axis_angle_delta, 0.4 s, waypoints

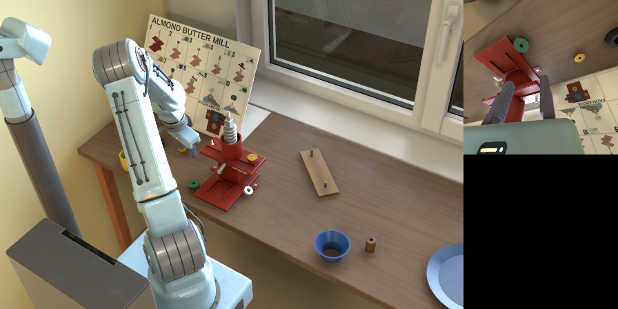R 440 307 134, 12 -3 -99, 23 97 0, 44. Camera -475 -620 1295, 56 46 -68, 58 -81 -7

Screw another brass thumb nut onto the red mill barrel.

position: 7.8 9.8 -7.9; rotation: -0.04 0.14 -0.99 1.3
